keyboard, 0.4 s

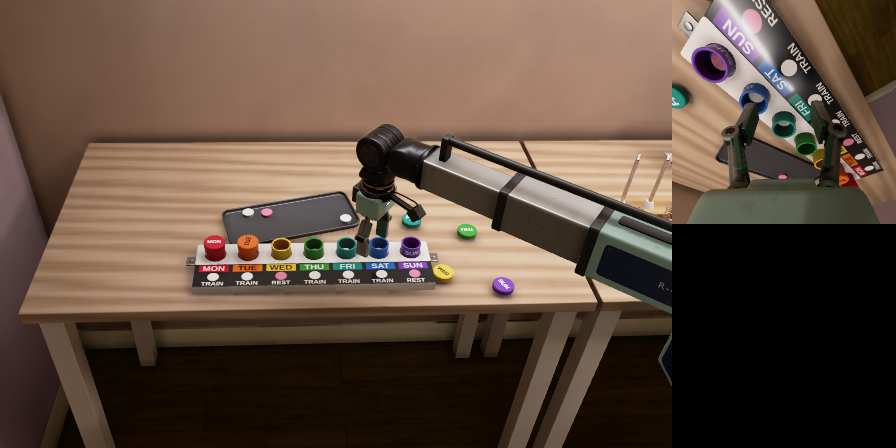R 103 903 1034, 0 100 0, -57 0 -82, 63. Base. Camera 1842, 2 64 77, 100 -3 0

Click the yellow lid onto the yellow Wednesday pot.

> d85 f4 s8 q16
